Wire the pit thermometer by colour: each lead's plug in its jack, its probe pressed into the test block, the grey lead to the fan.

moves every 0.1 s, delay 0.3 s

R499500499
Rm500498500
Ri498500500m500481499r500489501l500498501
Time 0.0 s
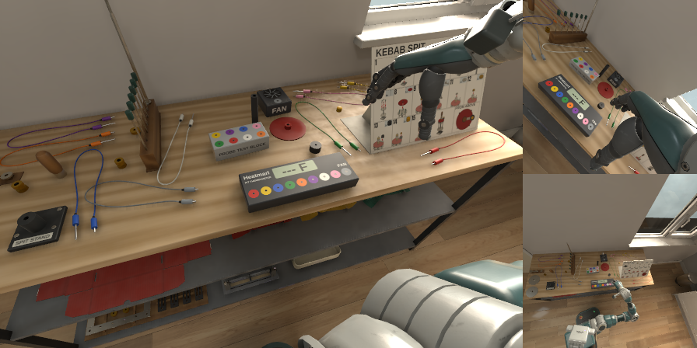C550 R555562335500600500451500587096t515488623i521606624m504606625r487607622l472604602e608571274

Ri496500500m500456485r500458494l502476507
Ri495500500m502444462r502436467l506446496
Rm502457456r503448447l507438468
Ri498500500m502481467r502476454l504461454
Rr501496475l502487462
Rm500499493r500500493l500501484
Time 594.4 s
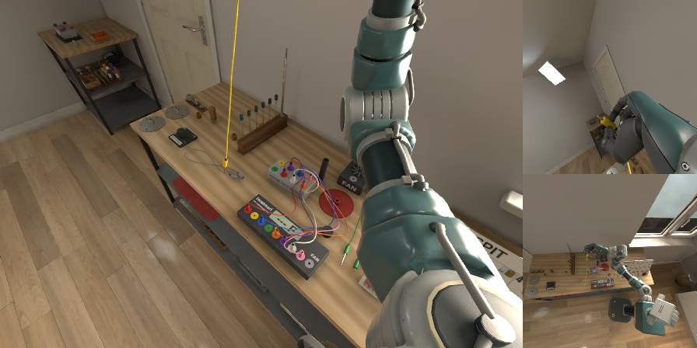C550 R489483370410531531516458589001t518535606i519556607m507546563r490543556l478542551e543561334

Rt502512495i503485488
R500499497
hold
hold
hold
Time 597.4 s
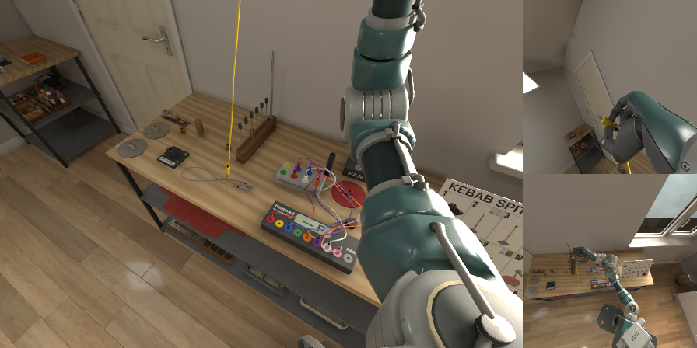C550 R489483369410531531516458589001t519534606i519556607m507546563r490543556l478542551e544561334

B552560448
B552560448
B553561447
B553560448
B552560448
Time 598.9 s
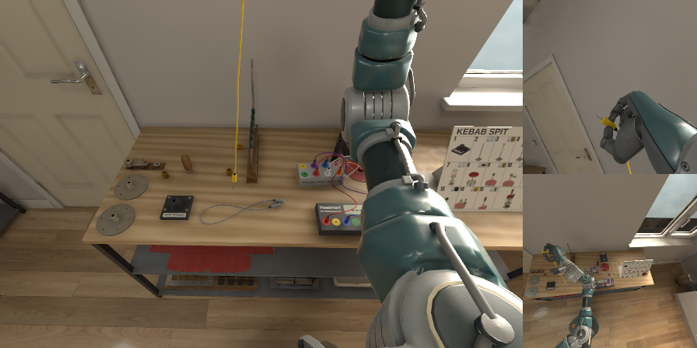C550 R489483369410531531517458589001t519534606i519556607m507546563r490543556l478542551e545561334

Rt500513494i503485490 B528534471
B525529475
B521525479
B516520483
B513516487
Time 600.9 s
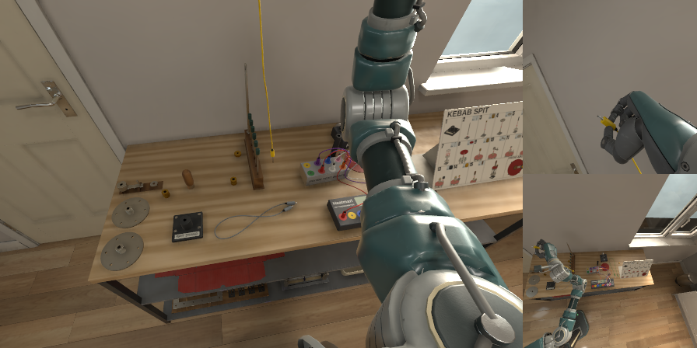C550 R489483369410531531517458589001t518534606i519556607m507545563r490543556l478542551e543561334

hold
hold
hold
hold
hold
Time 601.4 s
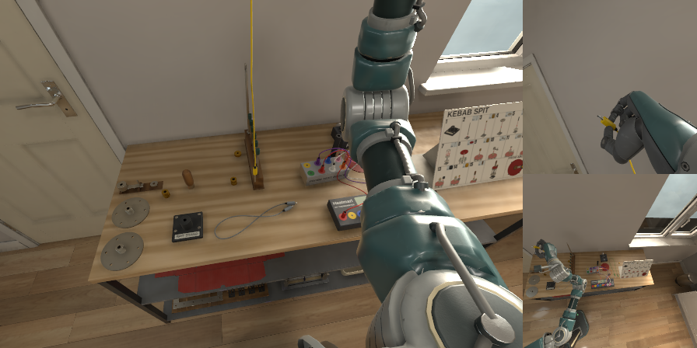C550 R489483369410531531517458589001t518534606i519556607m507545563r490543556l478542551e543561334

hold
hold
hold
hold
hold
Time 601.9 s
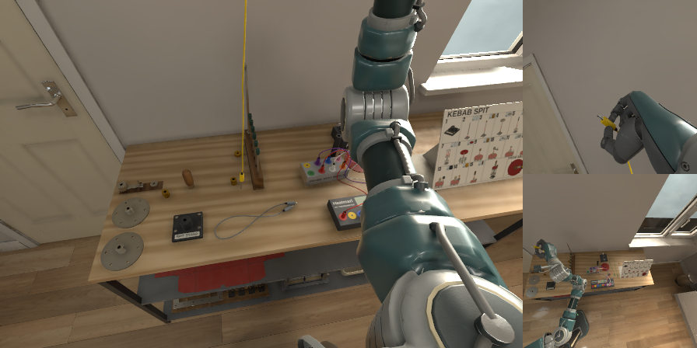C550 R489483369410531531517458589001t518534606i519556607m507545563r490543556l478542551e543561334

hold
hold
hold
hold
hold
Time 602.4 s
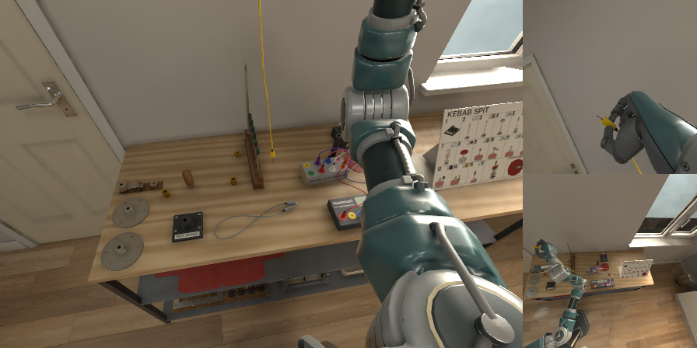C550 R489483369410531531517458589001t518534606i519556607m507545563r490543556l478542551e543561334

hold
hold
hold
hold
hold
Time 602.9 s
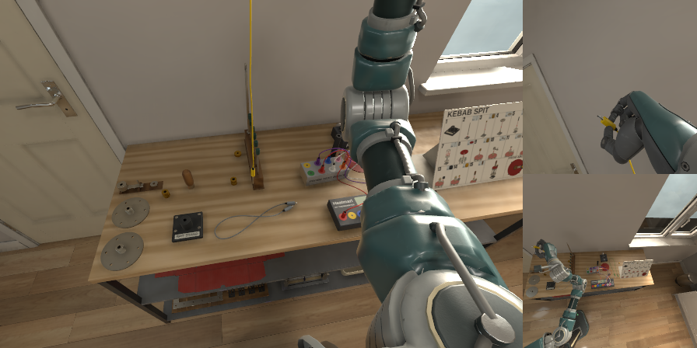C550 R489483369410531531517458589001t518534606i519556607m507545563r490543556l478542551e543561334

hold
hold
hold
hold
hold
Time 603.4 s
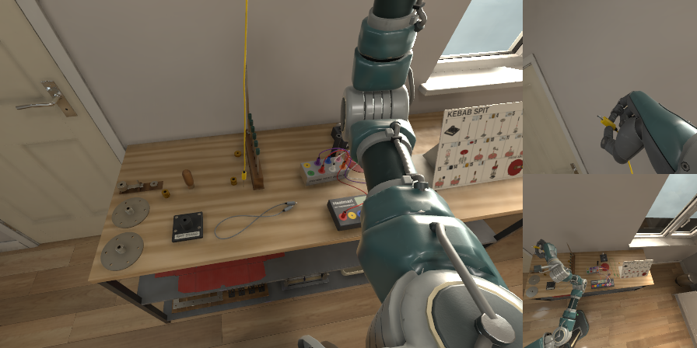C550 R489483369410531531517458589001t518534606i519556607m507545563r490543556l478542551e543561334

hold
hold
hold
hold
hold
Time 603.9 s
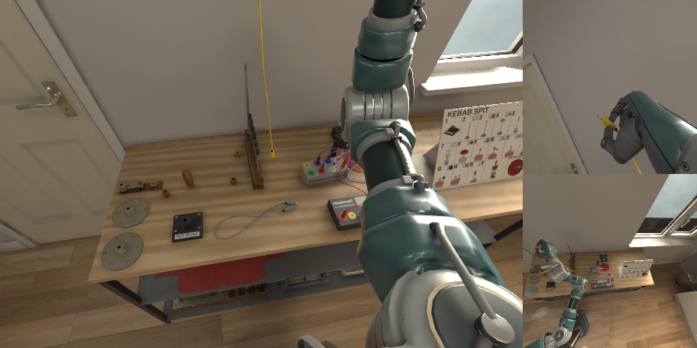C550 R489483369410531531517458589001t518534606i519556607m507545563r490543556l478542551e543561334

hold
hold
hold
hold
hold
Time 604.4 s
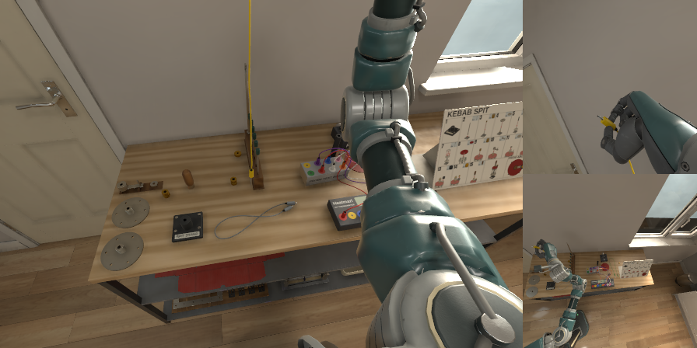C550 R489483369410531531517458589001t518534606i519556607m507545563r490543556l478542551e543561334

hold
hold
hold
hold
hold
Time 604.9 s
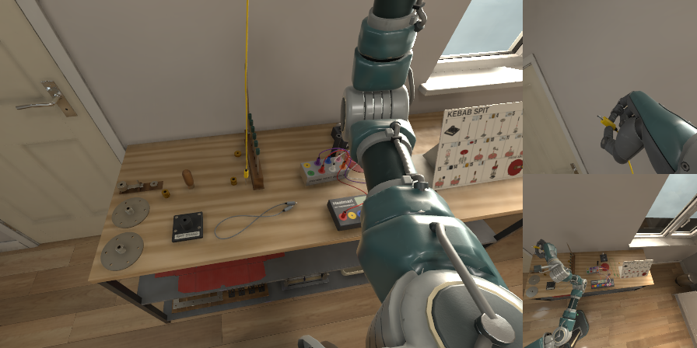C550 R489483369410531531517458589001t518534606i519556607m507545563r490543556l478542551e543561334

hold
hold
hold
hold
hold
